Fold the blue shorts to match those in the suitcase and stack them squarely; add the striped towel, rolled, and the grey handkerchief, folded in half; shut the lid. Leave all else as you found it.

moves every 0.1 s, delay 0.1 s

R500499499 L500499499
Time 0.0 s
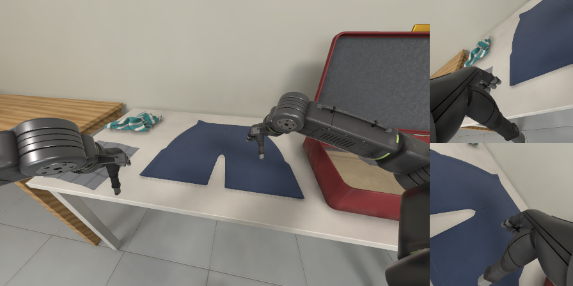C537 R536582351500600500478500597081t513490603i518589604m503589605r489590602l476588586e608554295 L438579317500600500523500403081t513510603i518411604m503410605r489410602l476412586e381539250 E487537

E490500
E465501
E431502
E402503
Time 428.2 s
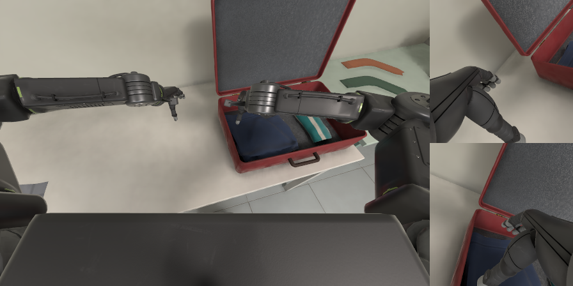C560 R523607345484598509514493599081t513488602i518589604m503591605r490591602l476589585e600561296 L467606349517598504486507401081t513512602i518410603m503409604r490409601l476412585e392545287 E500560

B476570517
B476570517
B476570517
B476571517
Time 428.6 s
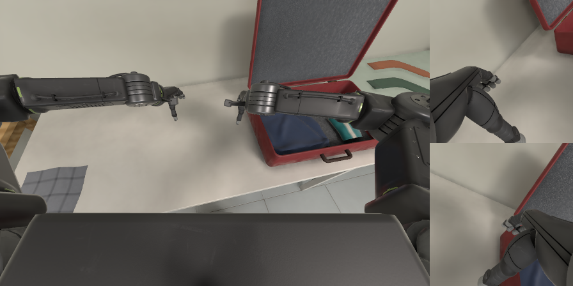C560 R523606345484598509514493599081t513488602i518589604m503591605r490591602l476589585e601561296 L467606349517598504486507401081t513512602i518410603m503409604r490409601l476412585e392545288 E500560

B476571517
B476570517
B476569517
B476569517
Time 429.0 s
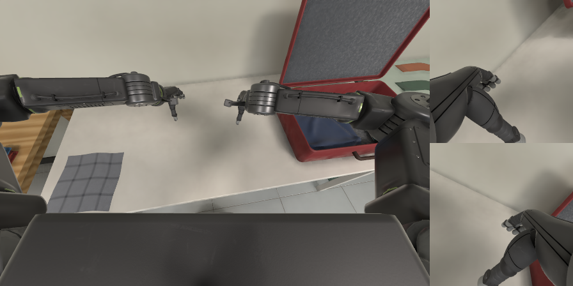C560 R523607345484598509514493599081t513488602i518589604m503591605r490591602l476589585e601561296 L467606349518598504486507401081t513512602i518410603m503409604r490409601l476412585e392545287 E500560

B477568516
B477566516
B478564516
B479563515
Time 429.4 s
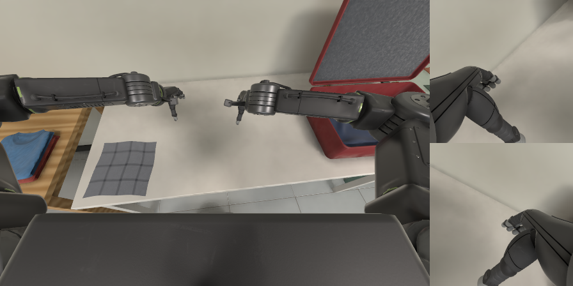C560 R523606345484598509514493599081t513488602i518589604m503591605r490591602l476589585e601561296 L467606349518598504486507401081t513512602i518410603m503409604r490409601l476412585e392545288 E500560

B479561515
B479559514
B481557514
B482554513
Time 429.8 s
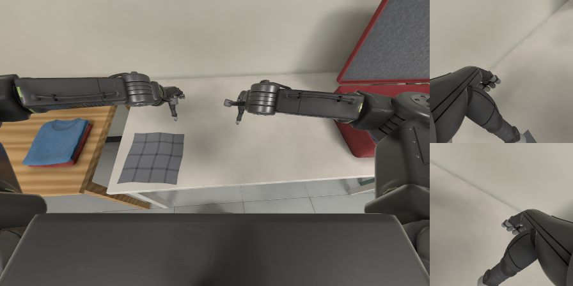C560 R523607345484598509514493599081t513488602i518589604m503591605r490591602l476589585e601561296 L467606349518598504486507401081t513512602i518410603m503409604r490409601l476412585e392545287 E500560

B482552512
B483549512
B485546511
B486543510
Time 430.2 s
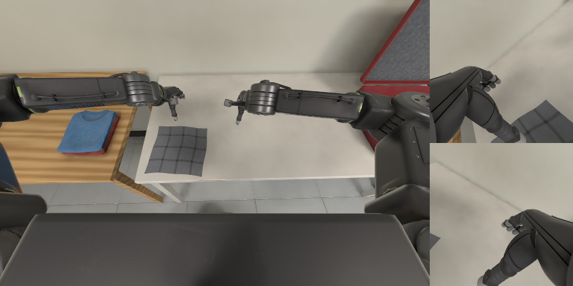C560 R523607345484598509514493599081t513488602i518589604m503591605r490591602l476589585e601561296 L467606349518598504486507401081t513512602i518410603m503409604r490409601l476412585e392545288 E500560

B487540510
B488536509
B489532508
B490529507
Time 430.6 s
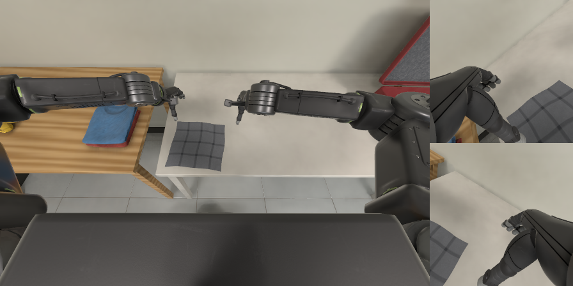C560 R524606345484598509514493599081t513488602i518589604m503591605r490591602l476589585e601561296 L467606349518598504486507401081t513512602i518410603m503409604r490409601l476412585e393545288 E500560

B491526506
B493522505
B494518504
B495514504
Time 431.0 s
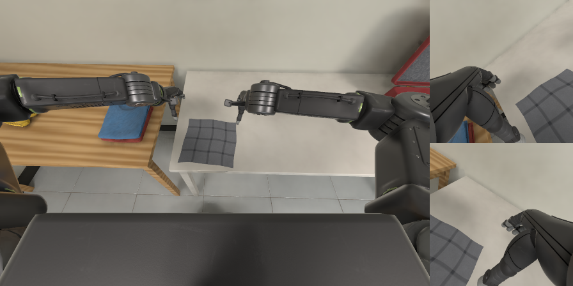C560 R524606345484598509514493599081t513488602i518589604m503591605r490591602l476589585e601561297 L467606349518598504486507401081t513512602i518410603m503409604r490409601l476412585e393545288 E500560

B497510503
B498506501
hold
hold
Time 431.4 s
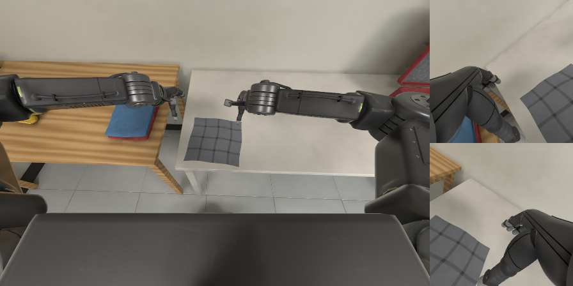C560 R524606345484598509514493599081t513488602i518589604m503591605r490591602l476589585e601561297 L467606349518598504486507401081t513512602i518410603m503409604r490409601l476412585e393545288 E500560

hold
hold
R500499499
hold
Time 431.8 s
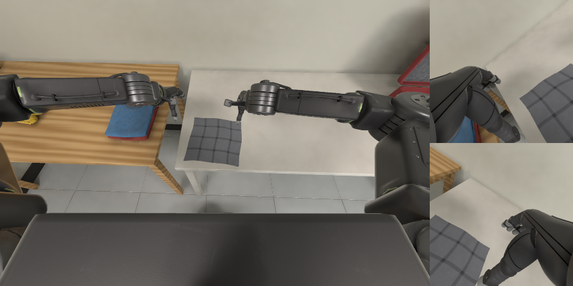C560 R523607345484598509514493599081t513488602i518589604m503591605r490591602l476589585e600561296 L467606349517598504486507401081t513512602i518410603m503409604r490409601l476412585e392545288 E500560

hold
hold
R500501499 L501501499
R500507499e499507500 L500506499e501507500
R500515499e499515500 L500515499e501515501
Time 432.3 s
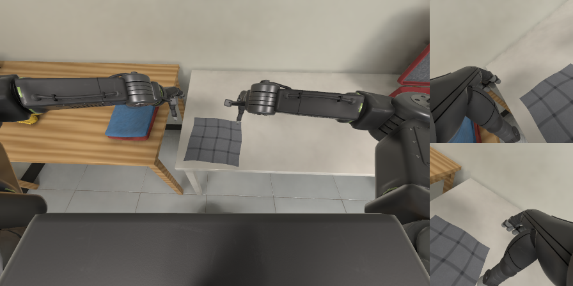C560 R523607345484598509514493599081t513488602i518589604m503591605r490591602l476589585e601561296 L467606349517598504486507401081t513512602i518410603m503409604r490409601l476412585e392545288 E500560

R500524499e499522500 L500524499e501522501
R500527499e500526500 L500527499e501526501
R501528499e500528500 L500528499e501528501
R501528499e500529500 L500529499e501529501
